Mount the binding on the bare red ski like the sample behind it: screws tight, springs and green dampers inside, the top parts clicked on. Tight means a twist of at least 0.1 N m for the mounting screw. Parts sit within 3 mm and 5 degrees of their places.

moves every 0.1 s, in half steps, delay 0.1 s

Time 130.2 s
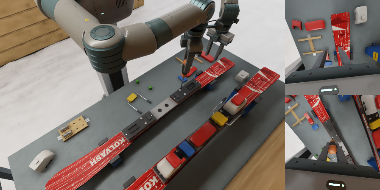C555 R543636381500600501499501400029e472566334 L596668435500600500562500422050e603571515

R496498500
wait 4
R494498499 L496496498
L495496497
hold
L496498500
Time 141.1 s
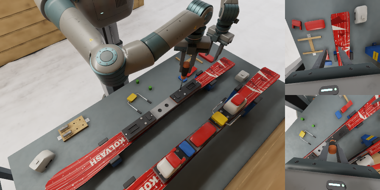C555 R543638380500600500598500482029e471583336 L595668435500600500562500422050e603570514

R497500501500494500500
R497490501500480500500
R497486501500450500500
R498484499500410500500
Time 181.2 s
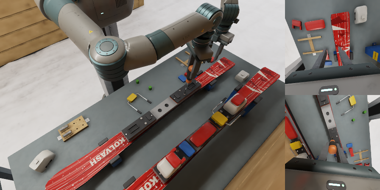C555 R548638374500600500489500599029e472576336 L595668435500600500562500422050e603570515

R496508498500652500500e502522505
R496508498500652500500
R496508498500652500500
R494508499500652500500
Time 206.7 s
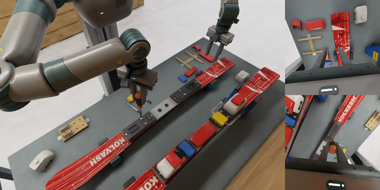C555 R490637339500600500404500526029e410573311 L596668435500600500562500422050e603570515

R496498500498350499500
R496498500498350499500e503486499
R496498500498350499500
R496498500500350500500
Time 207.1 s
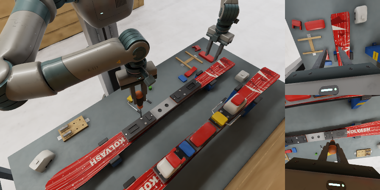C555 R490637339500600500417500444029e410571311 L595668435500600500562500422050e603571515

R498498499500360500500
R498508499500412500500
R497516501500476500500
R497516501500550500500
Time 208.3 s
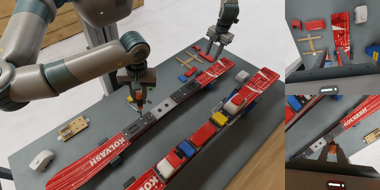C555 R490638339500600500405500532029e410575311 L595668435500600500562500422050e603570515

R497506501498652499500
R498506499501652498500
R498506499501652498500
R498506499501652498500
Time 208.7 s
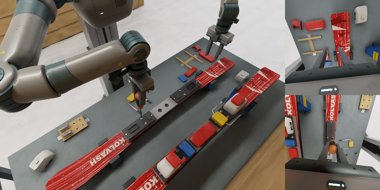C555 R490638339500600500453500588029e410576312 L595668435500600500562500422050e603571515

R498506499500652500500e499516502
R498506499500652500500
R496506498501652498500
R496506498501652498500
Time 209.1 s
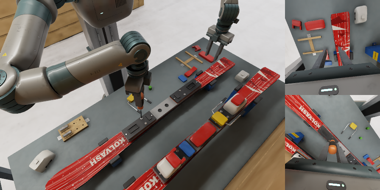C555 R491638339499600500545500589029e411579312 L595668435500600500562500422050e603570515

R496506498501652498500e496516503
R496506500501652498500
R496506500500652500500
R496506500500652500500
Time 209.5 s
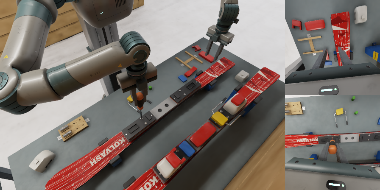C555 R490638339500600500594500534029e410580312 L595668435500600500562500422050e603570515

R496506500500644500500
R496506500501606498500
hold
hold
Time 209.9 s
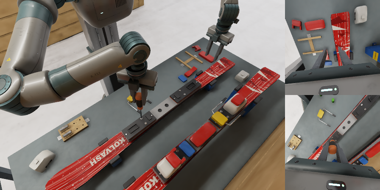C555 R490638339500600500593500463029e410583313 L596668435500600500562500422050e603570515

hold
hold
hold
R497496501500488500500
R497488501498470499500
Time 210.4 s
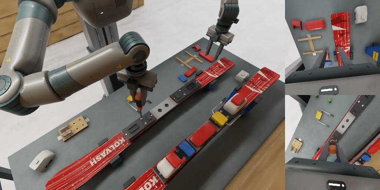C555 R490638339500600500591500459029e410583313 L595668435500600500562500422050e603570515

R497486501498430499500e502482496
R497488501498394499500e500478496
R497492501500366500500
R498496504500354500500
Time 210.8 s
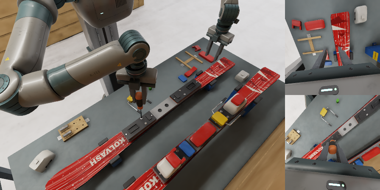C555 R490637339500600499599500490029e410581312 L596668435500600500562500422050e603570515

R499496502500352500500
R499498502500350500500
R497498501500350500500
R496498503500350500500e501486498
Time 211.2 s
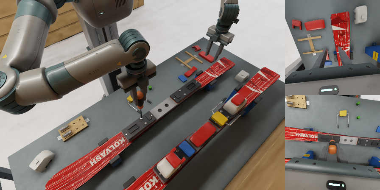C555 R490637339500600500574500567029e410579312 L596668435500600500562500422050e603570515

R496498503500350500500
R496498503500350500500
R497500501498350499500
R497498501498350499500
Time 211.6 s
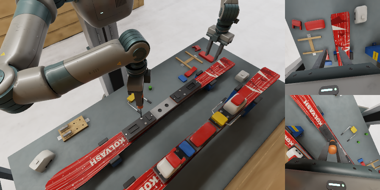C555 R490637339500600500498500600029e410577312 L595668435500600500562500422050e603570515

R497498501498350499500
R496498503500350500500e505484498
R495498502500350500500
R495498502500350500500
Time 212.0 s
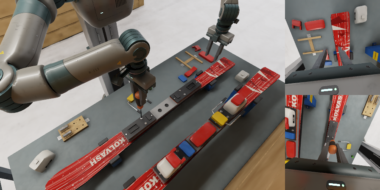C555 R490637339500600500423500564029e410576312 L595668435500600500562500422050e603570515

R496496500500350500500
R496498500500350500500
R497498501500350500500
R497498501501350498500e498490499
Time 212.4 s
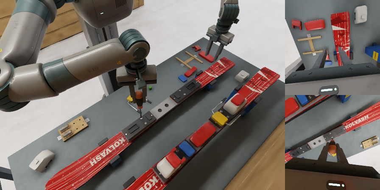C555 R490637339500600500401500484029e410574311 L595668435500600500562500422050e603570515

R497498501501350498500
R496500500501360498500
R496508500498412499500
R496516500498476499500
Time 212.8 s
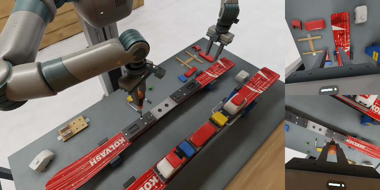C555 R490637339500600500454500411029e409572311 L595668435500600500562500422050e603570515

R497516501500550500500
R499510502500602500500
R499506502500632500500e502512501
R499506502500646500500
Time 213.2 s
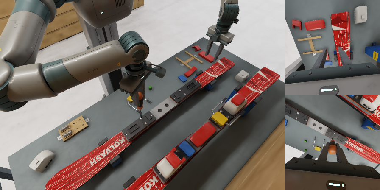C555 R490638339500600500433500426029e410574311 L595668435500600500562500422050e603570515

R497506501501650498500
R497506501501652498500
R498506499500652500500e502512501
R500506500500652500500
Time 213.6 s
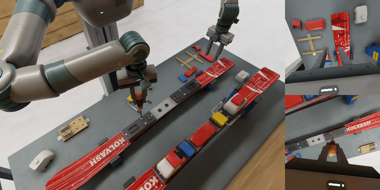C555 R490638339500600500400500501029e410576312 L595668435500600500562500422050e603570514

R500506500500652500500
R500506500500652500500
R498506499500652500500
R498506499501652498500
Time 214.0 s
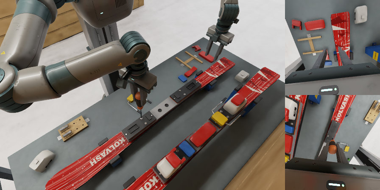C555 R490639339499600500435500576029e411578312 L595668435500600500562500422050e603570515

R496506498499652497500
R496506498501652498500e498518504
R496506498500652500500
R498506499500652500500
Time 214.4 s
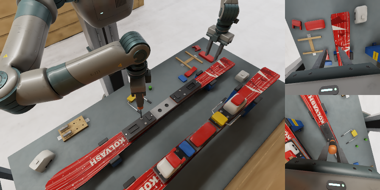C555 R490639339500600500504500600029e410580312 L595668435500600500562500422050e603570515

R498506499500654500500
R496506498500654500500
R496506500501652498500e498516504
R494506499499652497500
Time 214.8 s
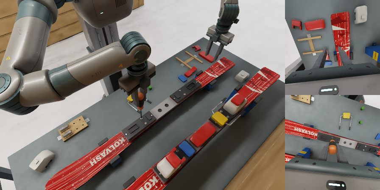C555 R491639339499600500578501562029e411582313 L596668435500600500562500422050e603570515

R496506500499652497500
R496506500501644498500
R496506498500606500500
hold
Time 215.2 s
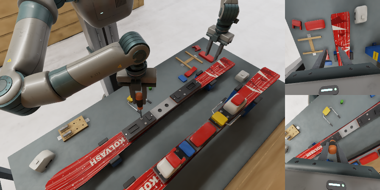C555 R490639339500600500596500474029e410585313 L595668435500600500562500422050e603570515

hold
hold
hold
hold
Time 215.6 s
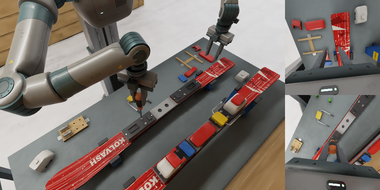C555 R490639339500600500591500459029e410586313 L596668435500600500562500422050e603570515

R497496501501488498500
R497488501500470500500e500480496
R497486501500430500500e500456491
R497488501498392499500e500452491
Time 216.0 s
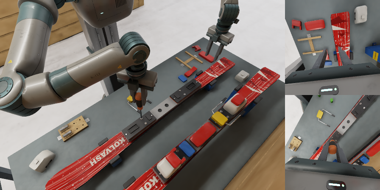C555 R490638339500600500595500468029e410585313 L596668435500600500562500422050e603570515

R497494501500366500500e501466494
R497496501500356500500
R499498502500352500500
R499498502500350500500
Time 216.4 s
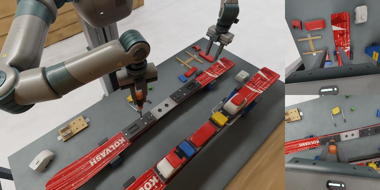C555 R490637339500600500587500549029e410578312 L595668435500600500562500422050e603570515

R497498501500350500500
R496498503500350500500e499486497
R496498503500350500500
R496498503500350500500
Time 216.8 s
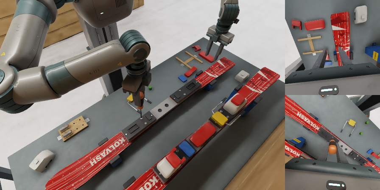C555 R490637339500600500530500595029e410577312 L596668435500600500562500422050e603570515

R496498503500350500500
R497498501500350500500
R497498501500350500500e501488498
R497498501498350499500
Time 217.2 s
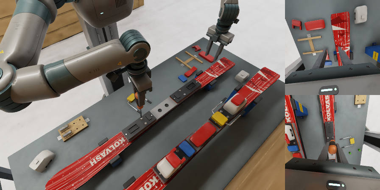C555 R490637339500600500447500585029e410575312 L595668435500600500562500422050e603570515

R496498503498350499500
R495498502500350500500
R496498500500350500500
R496498500500350500500e496490498
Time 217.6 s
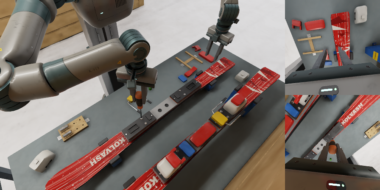C555 R490637339500600499401500516029e410573311 L595668435500600500562500422050e603570515

R496498500500350500500
R496498500500350500500
R497498501500350500500
R497500501500360500500
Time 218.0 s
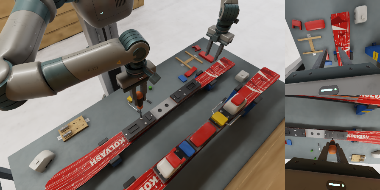C555 R490637339500600499423500436029e410572311 L595668435500600500562500422050e603570515

R497508501500412500500
R497516501500476500500
R497516501501550498500e504508502
R497508501500602500500
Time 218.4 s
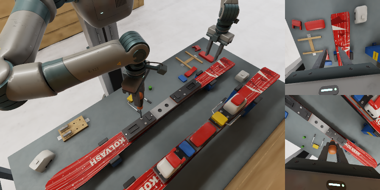C555 R490639339500600500453500411029e410572311 L595668435500600500562500422050e603570515

R497508501500634500500
R497508501500646500500
R497508501500650500500
R497508501500652500500
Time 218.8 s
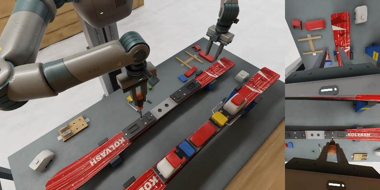C555 R490639339500600500405500469029e410574311 L595668435500600500562500422050e603570515

R497508501500652500500e504512502
R498508499501652498500
R498508499501652498500
R498508499500652500500
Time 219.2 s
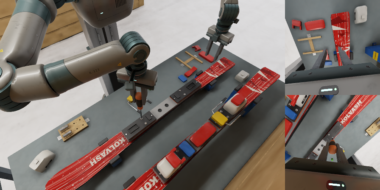C555 R490639339500600500414500552029e410575311 L595668435500600500562500422050e603570515

R500508500500652500500
R500508500500652500500
R498508499501652498500
R496508498499652497500e496516503
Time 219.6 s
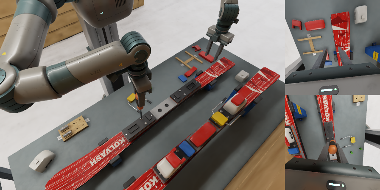C555 R491639339499600500473500596029e411577312 L595668435500600500562500422050e603570515

R496508498499652497500e495514502
R496508498501652498500e496514503
R496508498501652498500
R496508498501652498500
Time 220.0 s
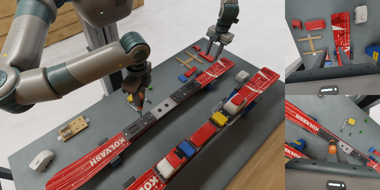C555 R490639339500600500554500584029e410579312 L595668435500600500562500422050e603570515

R496508498500654500500
R496508498500654500500
R496508498500652500500
R496508500498644499500e496520503
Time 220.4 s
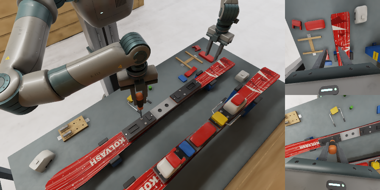C555 R490639339499600500600501503029e410583313 L595668435500600500562500422050e603570514

R496508500498604499500e499512502
R496508500498560499500
hold
hold
